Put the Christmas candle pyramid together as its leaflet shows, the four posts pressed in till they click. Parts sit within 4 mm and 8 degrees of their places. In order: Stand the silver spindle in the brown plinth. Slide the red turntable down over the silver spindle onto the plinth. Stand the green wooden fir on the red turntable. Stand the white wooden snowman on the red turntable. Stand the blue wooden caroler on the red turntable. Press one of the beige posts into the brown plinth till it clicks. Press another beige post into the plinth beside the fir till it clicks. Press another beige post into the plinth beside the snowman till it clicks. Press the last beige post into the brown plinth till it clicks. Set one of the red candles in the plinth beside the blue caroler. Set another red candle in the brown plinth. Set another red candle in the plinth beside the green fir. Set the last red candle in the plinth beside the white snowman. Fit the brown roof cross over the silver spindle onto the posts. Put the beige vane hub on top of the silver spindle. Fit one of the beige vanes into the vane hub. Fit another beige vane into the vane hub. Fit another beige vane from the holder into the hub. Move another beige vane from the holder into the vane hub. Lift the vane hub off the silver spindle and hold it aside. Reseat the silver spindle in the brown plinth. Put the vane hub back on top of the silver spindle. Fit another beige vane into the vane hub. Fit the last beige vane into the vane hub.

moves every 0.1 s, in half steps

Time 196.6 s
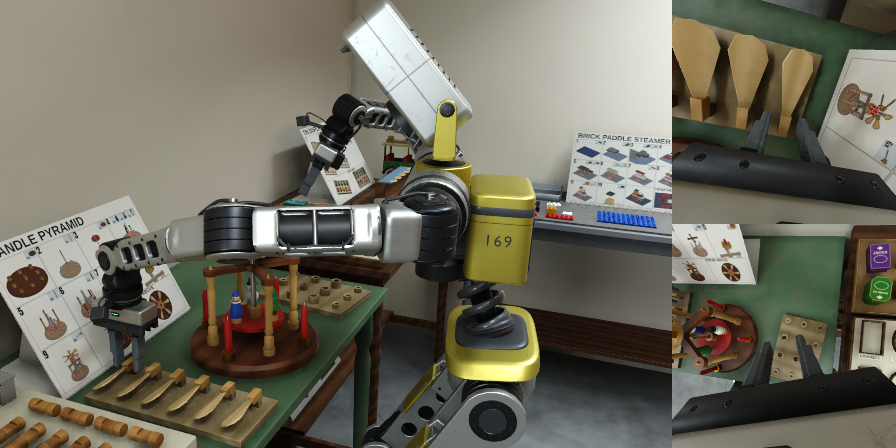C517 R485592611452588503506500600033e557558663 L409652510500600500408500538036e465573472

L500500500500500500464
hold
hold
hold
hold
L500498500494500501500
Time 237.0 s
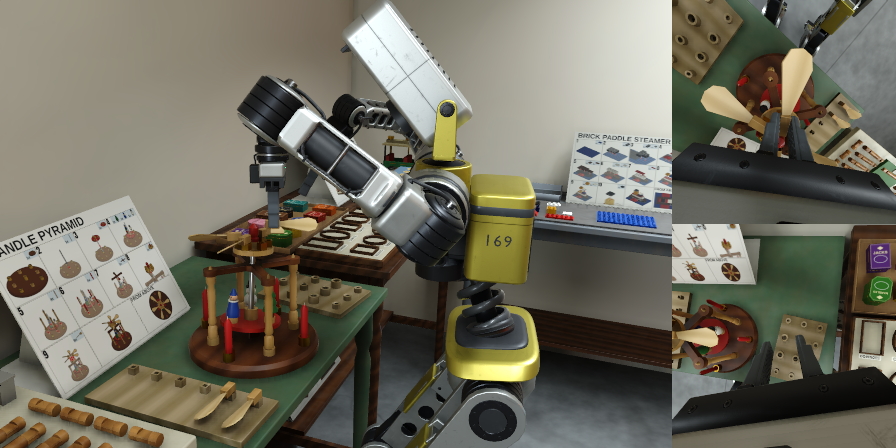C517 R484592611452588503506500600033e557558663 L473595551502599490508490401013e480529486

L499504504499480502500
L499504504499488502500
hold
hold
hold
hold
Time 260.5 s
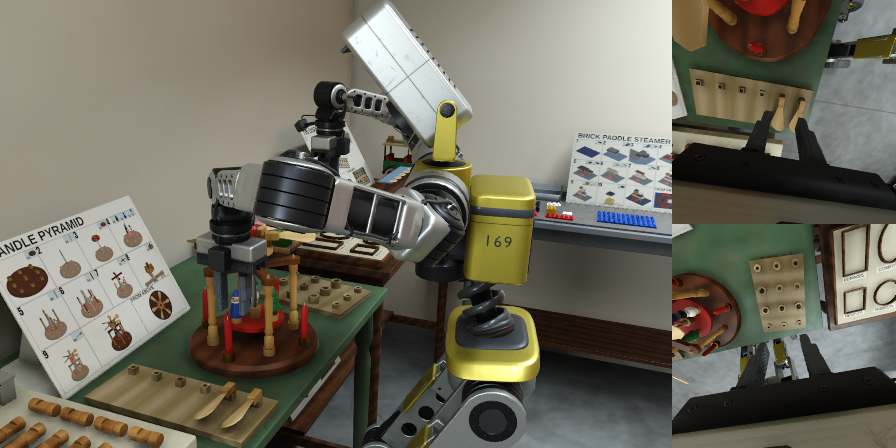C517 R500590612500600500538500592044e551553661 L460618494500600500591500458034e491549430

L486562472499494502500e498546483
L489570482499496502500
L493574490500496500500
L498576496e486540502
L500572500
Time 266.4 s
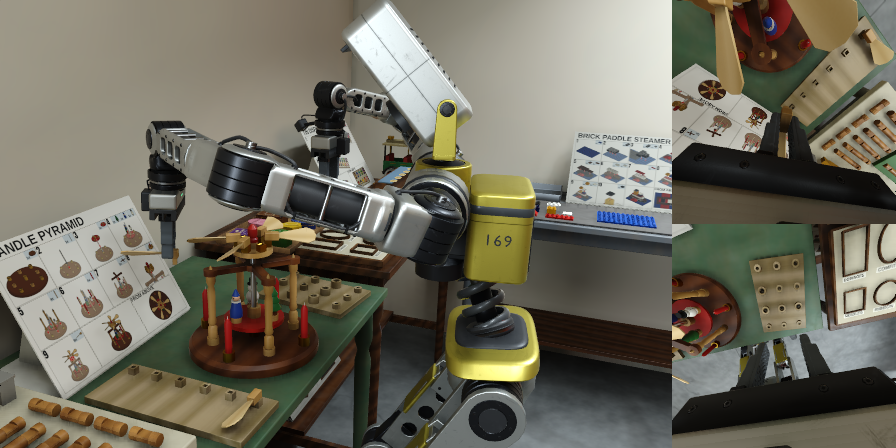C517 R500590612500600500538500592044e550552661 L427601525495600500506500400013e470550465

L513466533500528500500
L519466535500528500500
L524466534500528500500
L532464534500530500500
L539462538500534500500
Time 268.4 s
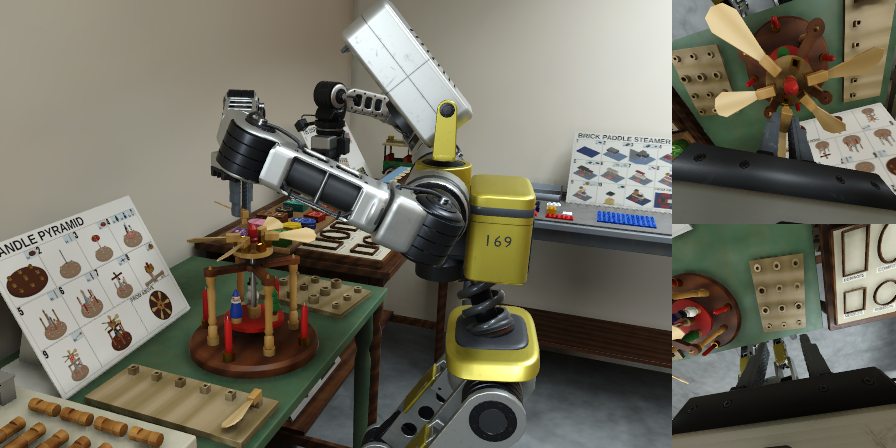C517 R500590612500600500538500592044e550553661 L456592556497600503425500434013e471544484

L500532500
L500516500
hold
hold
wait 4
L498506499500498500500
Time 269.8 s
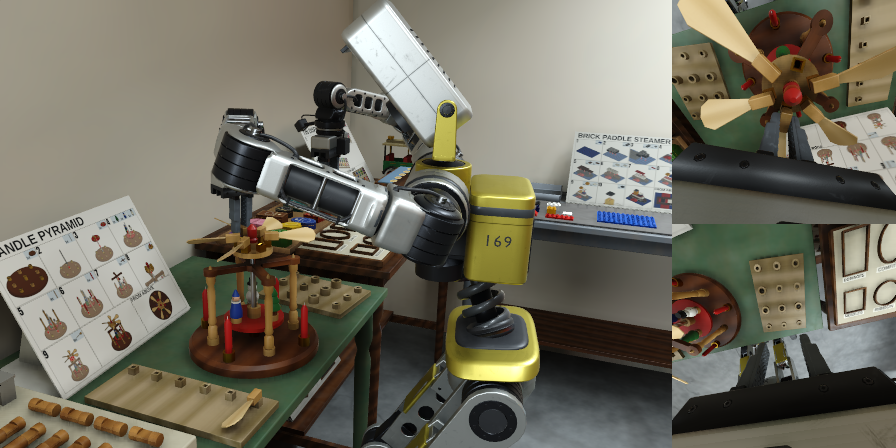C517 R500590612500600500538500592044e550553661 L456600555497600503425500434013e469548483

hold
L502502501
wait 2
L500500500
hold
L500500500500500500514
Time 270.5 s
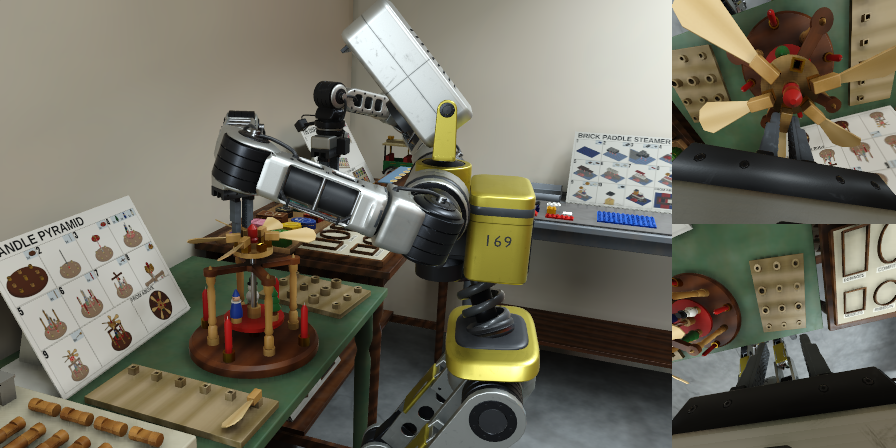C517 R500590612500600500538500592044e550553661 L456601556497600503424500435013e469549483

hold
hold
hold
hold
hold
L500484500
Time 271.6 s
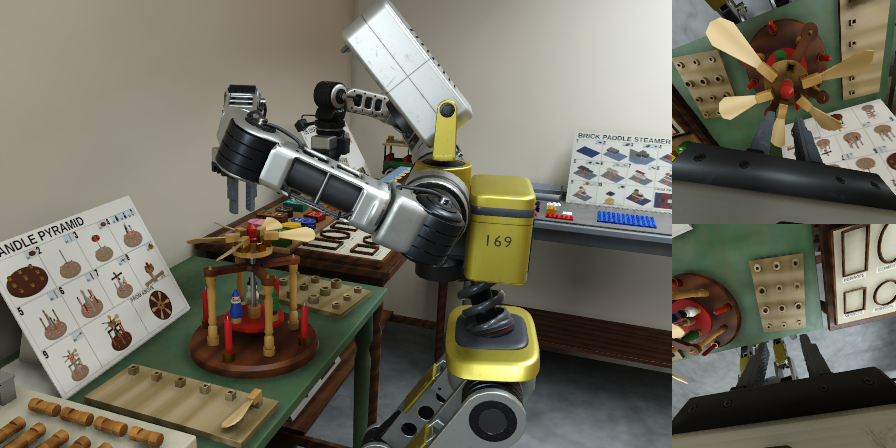C517 R500590612500600500538500592044e550553661 L457587553497600504422500438027e471543481

L517482471500514500500
L521496466502516501500
L524514458502520501500
L528526451503524500503
L533538440503528500500e506520426
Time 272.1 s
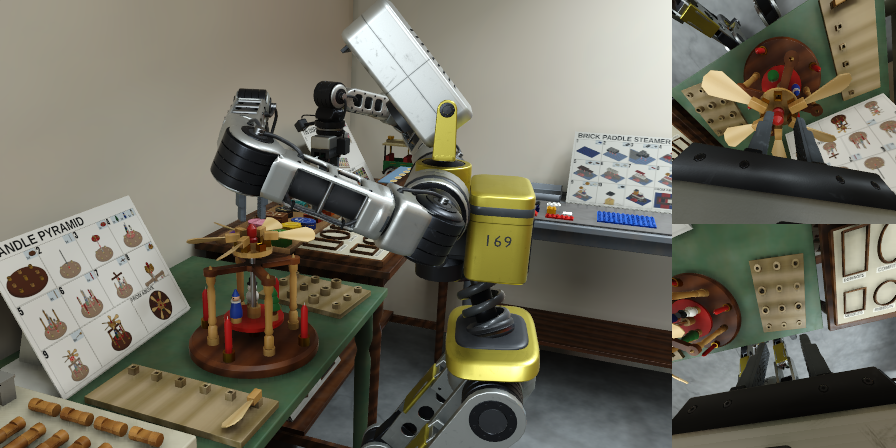C517 R500590612500600500538500592044e550553661 L464590542497600507411500454030e472545469

L538546431503532502500
L535550428504534501500
L529550426503534500500
L521548426503534500500
L517548425503536500503
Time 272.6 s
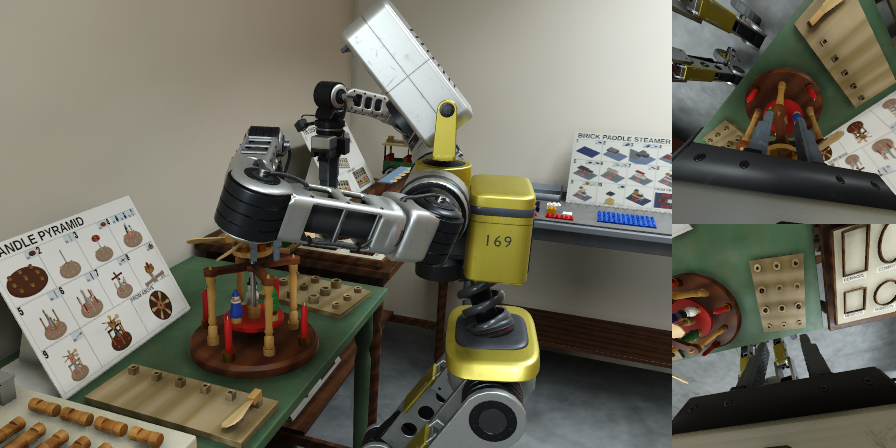C517 R500590612500600500538500592044e551553661 L472604521498599511401500486030e476555446

L511550423503536500500
L504550422503534500500
L498548420503534500500
L492548421503532500500
L492546428503530500500
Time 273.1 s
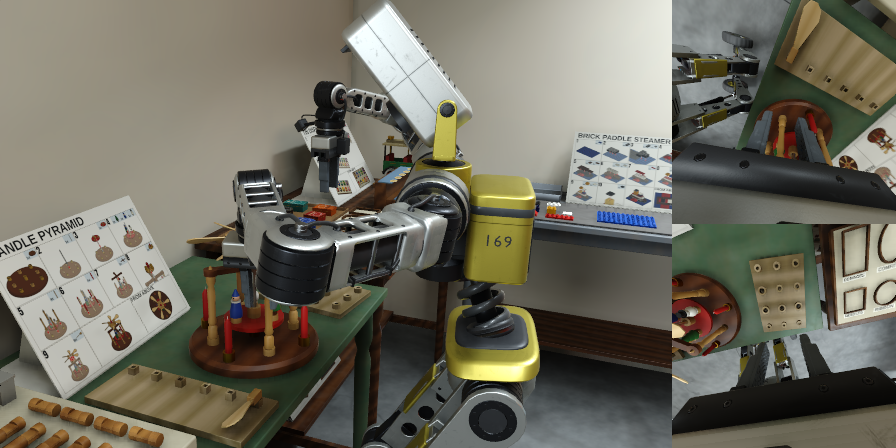C517 R500590612500600500538500592044e551553661 L472617500503599515402500518033e491567425

L492546438503526500500
L493548450503522500500
L494554455501518498500
L497560465501516498500
L497562475500512500500
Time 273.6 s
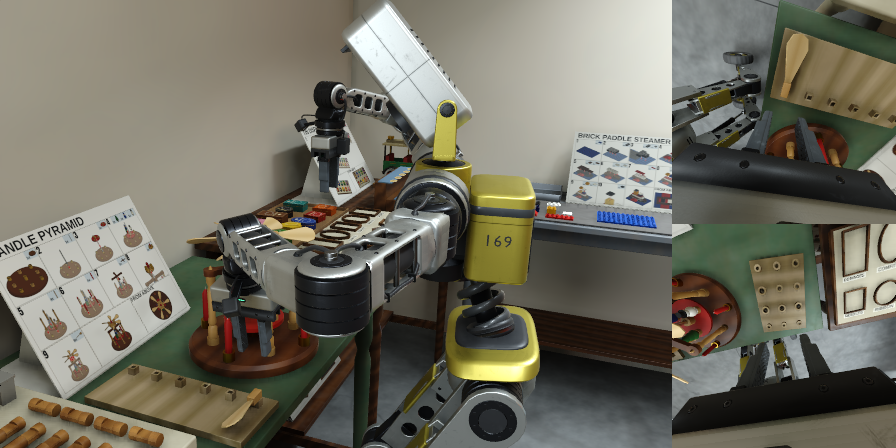C517 R500590612500600500538500592044e551553661 L471632487507598516407500536033e503573416

L496564482500506500500e506508495
L499562489500504500500e501506498
L499550494
L500534500
L500516500
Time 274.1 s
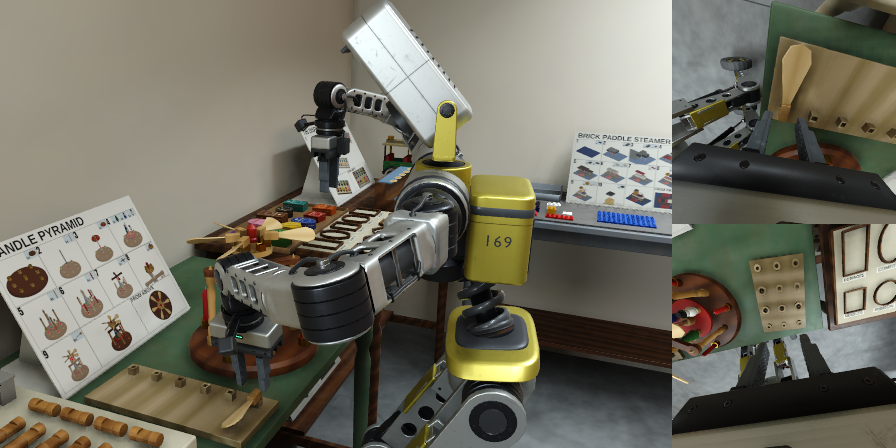C517 R500590612500600500538500592044e550553661 L470646485507598516408500539033e503576416

hold
hold
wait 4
L500512500
L499526502
L499530502
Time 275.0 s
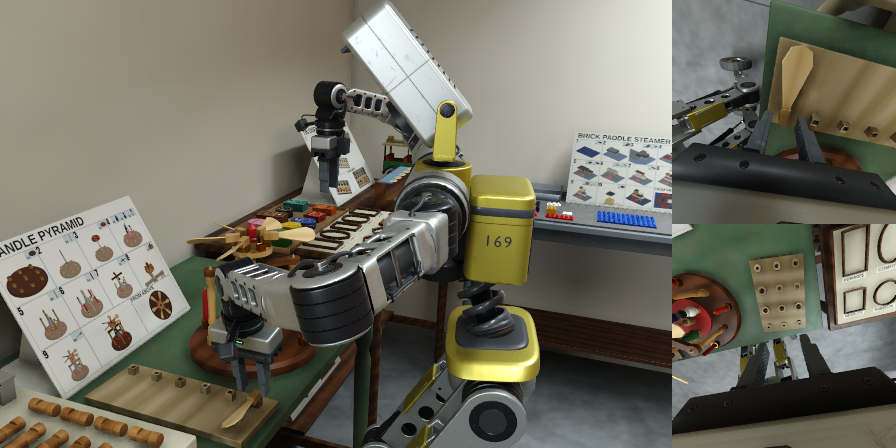C517 R500590612500600500538500592044e550553661 L470648485507598516408501538033e502577417

L500524500500500503500
L500512500
hold
L500500500
L500500500500500500467
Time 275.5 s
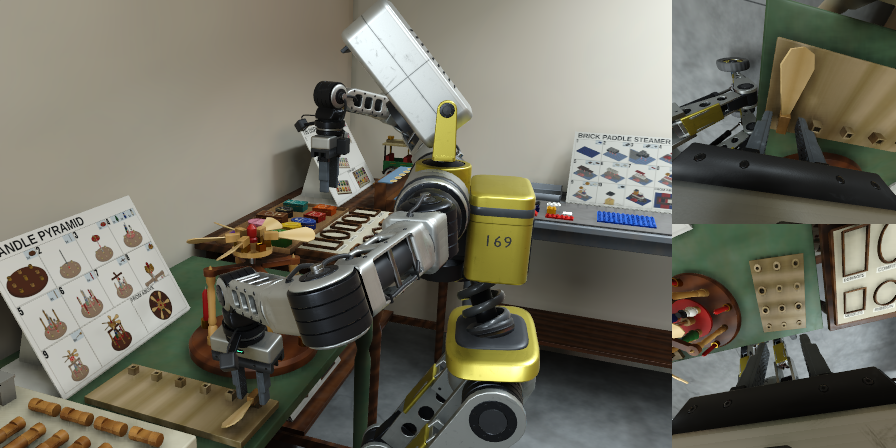C517 R500590612500600500538500592044e550553661 L470652485506599516408499538033e502577417

hold
hold
hold
L500500500497500500500
L500498500493500502500
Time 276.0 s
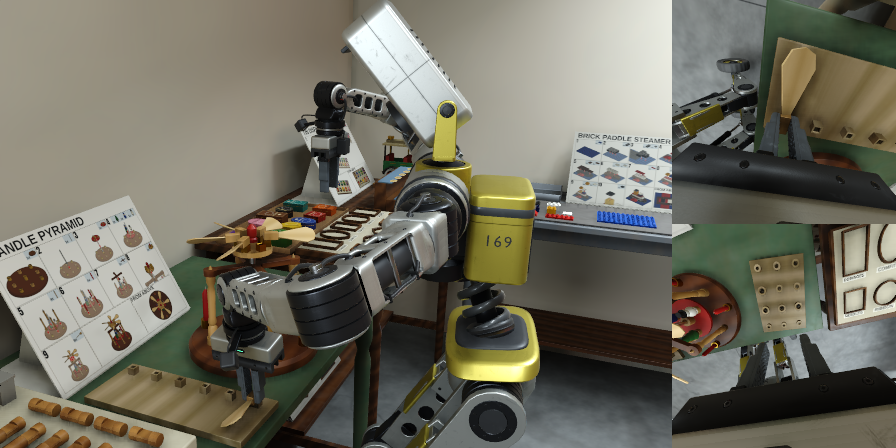C517 R500590612500600500538500592044e550553661 L470652485506599515408500538013e502577417

L500488500493500502500
L500474500
L500468500
L500468500
L500476500
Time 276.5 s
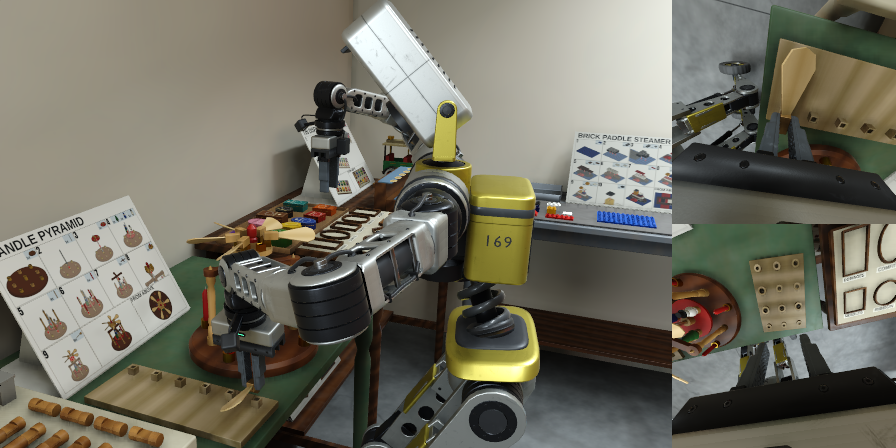C517 R500590612500600500538500592044e550553661 L470645485505599513408499538013e502576417

hold
hold
hold
hold
L501490508500494500500
L501476518500488500500
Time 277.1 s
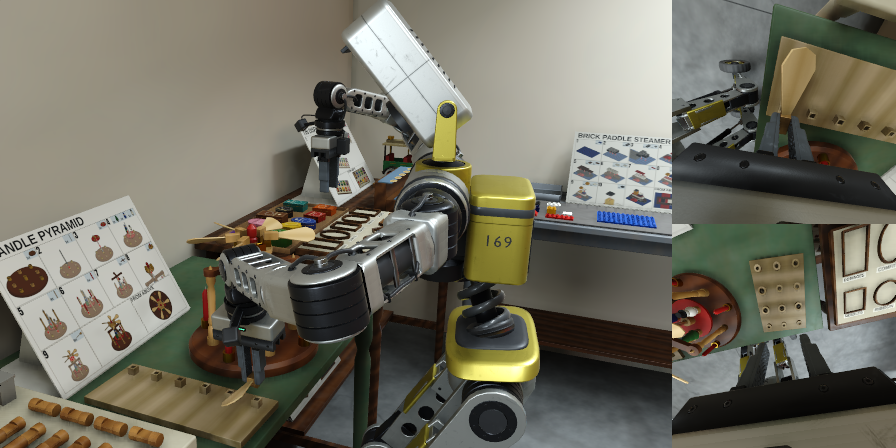C517 R500590612500600500538500592044e550553661 L470643486505599513406500535013e502576417

L499460534500482500500
L498448549500474500500
L499440557500468500500
Re502500501 L498436562500464500500e452472536
L500434563500464500500
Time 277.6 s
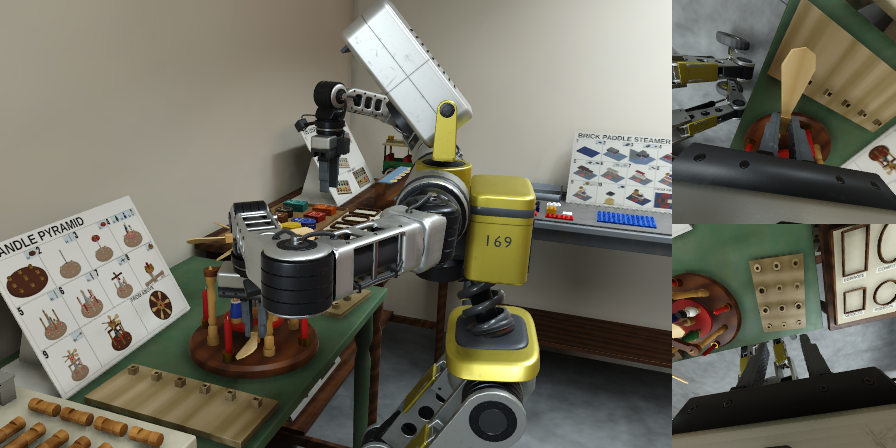C517 R500590612500600500538500592044e550553661 L470627501500599513400499508013e492571424

L498434562500464500500
L498436562500464500500
L498436562501464498500
L498434562501464498500
L498434562500464500500
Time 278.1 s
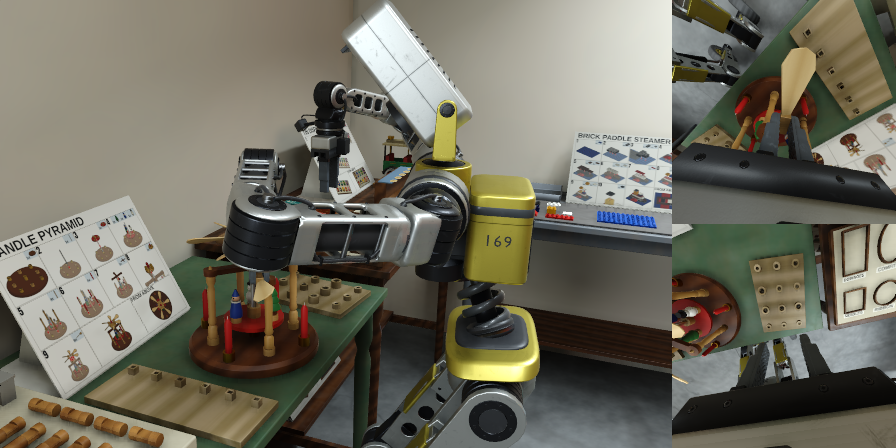C517 R500590612500600500538500592044e550553661 L469609518497599513404500473013e480562438

L500434563500464500500e471448564
L500434563500464500500
L498438559500464500500
L497442556502468501500
L499454547502472501500
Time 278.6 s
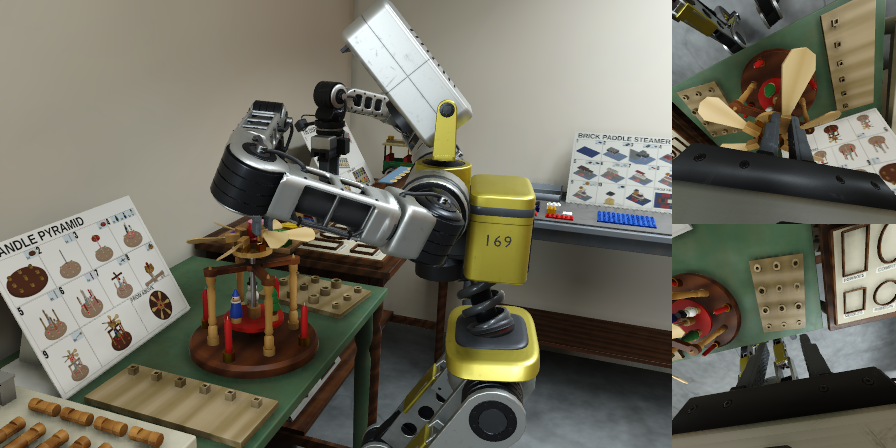C517 R500590612500600500538500592044e550553661 L469591534492599511417500444013e474549456

L500472540500478500500
L500496530500484500500
L500518520500488500500
L500528510500492500500
L499526504
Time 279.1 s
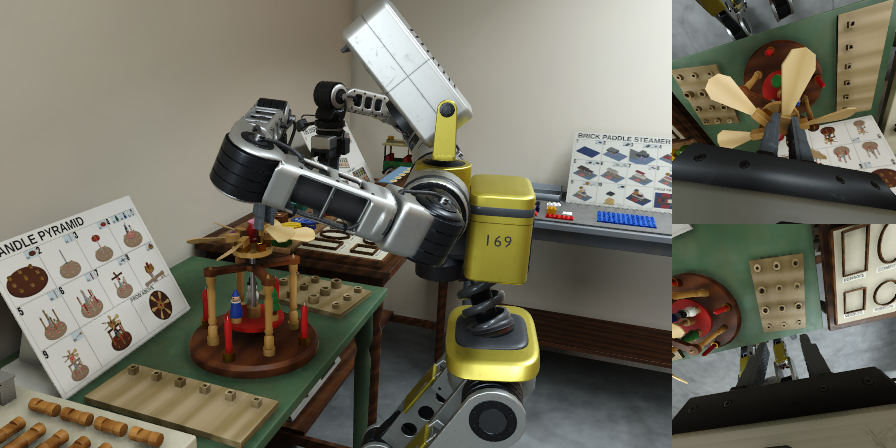C517 R500590612500600500538500592044e550553661 L469593541491599509425499434013e472546464

L499516502
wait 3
L500500500
hold
hold
L499506502501500498500
L499514502500502497500
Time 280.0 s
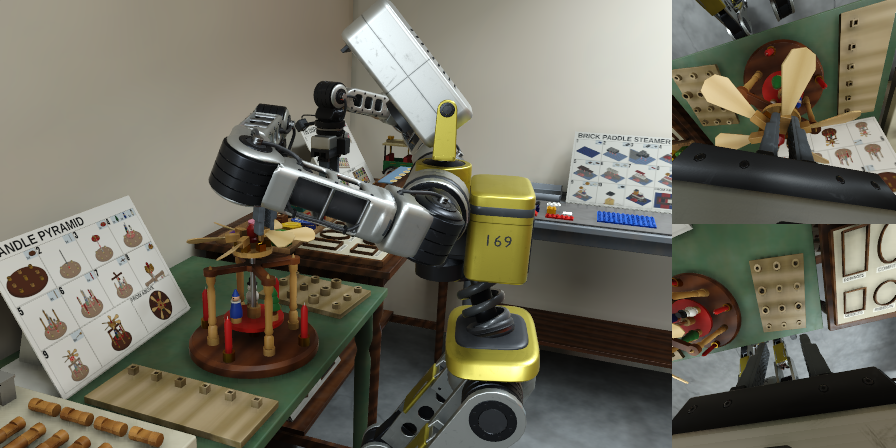C517 R500590612500600500538500592044e550553661 L469596541492599510425500434013e472547464

L497518500
L499518502500500500500
L503516500502498501500
L504516498
L501510498502498501500
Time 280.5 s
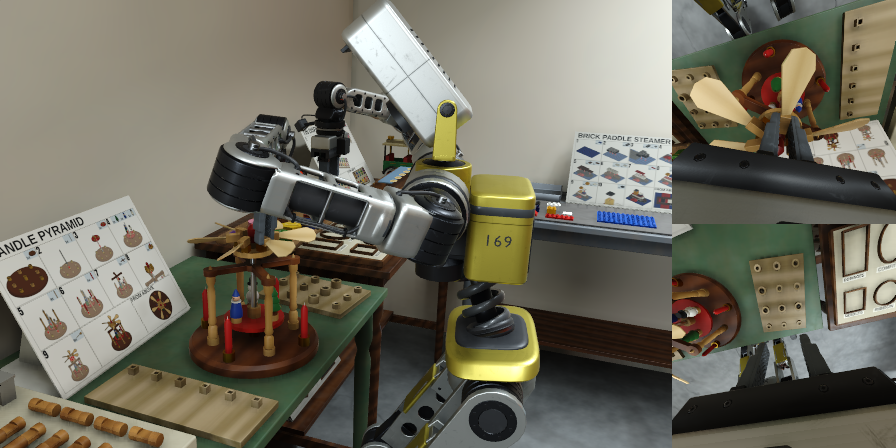C517 R500590612500600500538500592044e550553661 L469600541492599510425500434013e471550463

hold
hold
L500500500500500500514
hold
hold
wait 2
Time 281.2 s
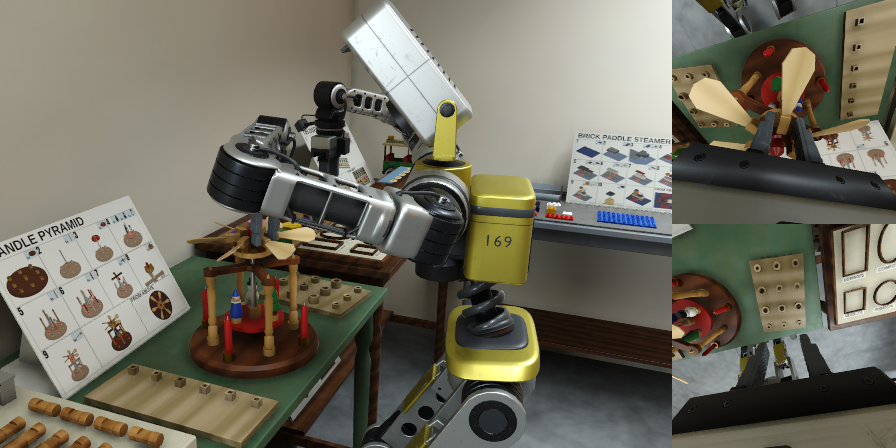C517 R500590612500600500538500592044e550553661 L469600541491599510426500433027e471550463

hold
L500484500
L500468497500500500503
L499456492
L496452479500500500506
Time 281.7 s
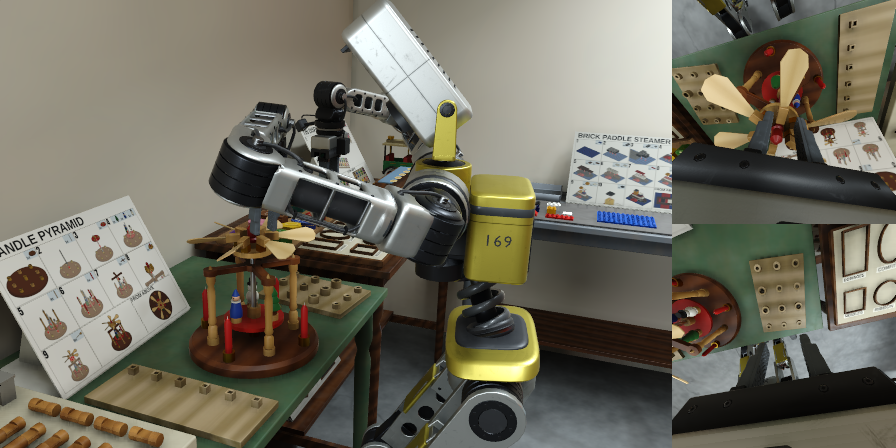C517 R500590612500600500538500592044e550553661 L469593539491599510426500433036e472548462

L490464457e518486463
L486478436500500500510
L482486418
L480486407498500499511
L478486403
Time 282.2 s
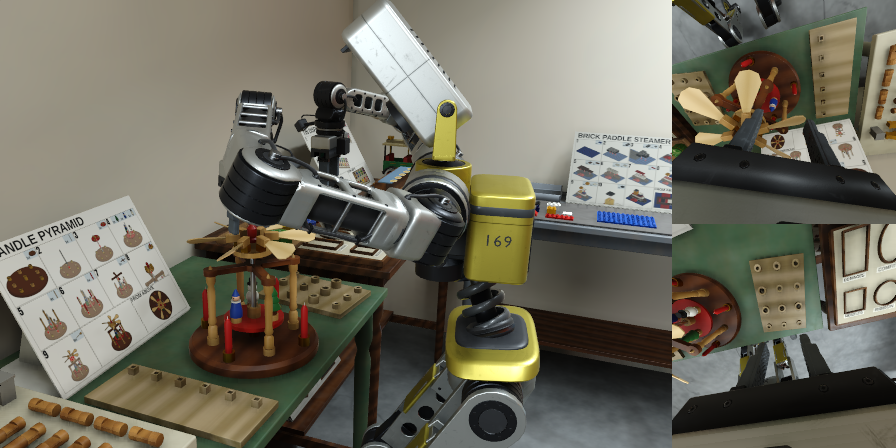C517 R500590612500600500538500592044e551553661 L464587519492599510426501433057e479549446

L478488403500500500510
L478488403
L478488403498500499507
L480490414e543516450
L483492429499500502503
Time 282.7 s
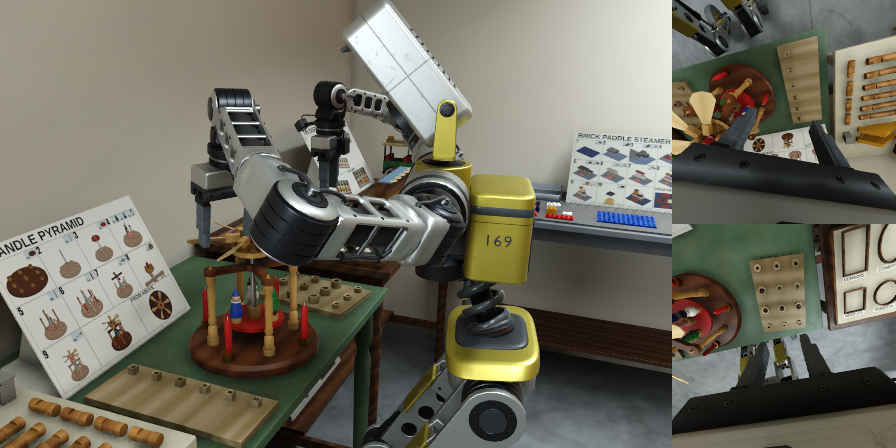C517 R500590612500600500538500592044e551553661 L458584493492599511426501433077e491555428

L489494449
L493496467
L497498485
hold
hold
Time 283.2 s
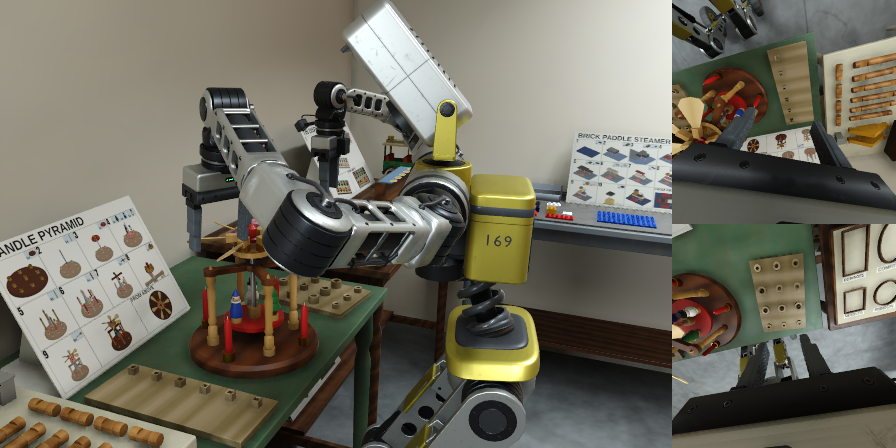C517 R500590612500600500538500592044e550552661 L457583487491599510425500433077e495557424

hold
hold
hold
hold
hold
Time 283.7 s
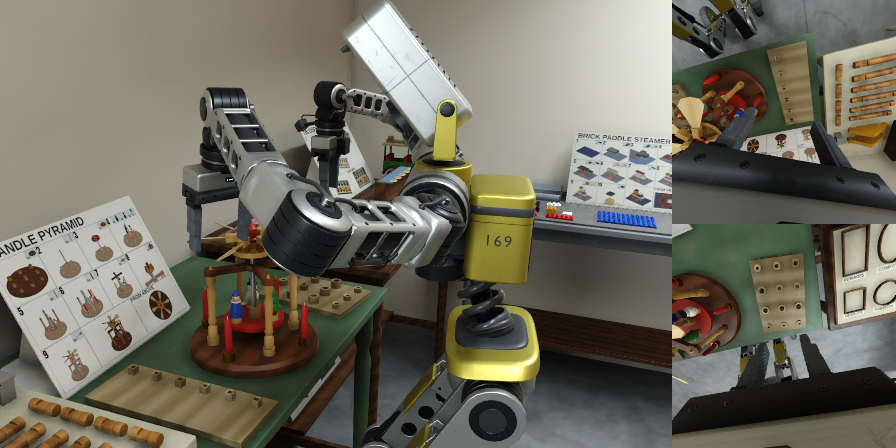C517 R500590612500600500538500592044e550552661 L457583487491599510426500433077e495557424

done
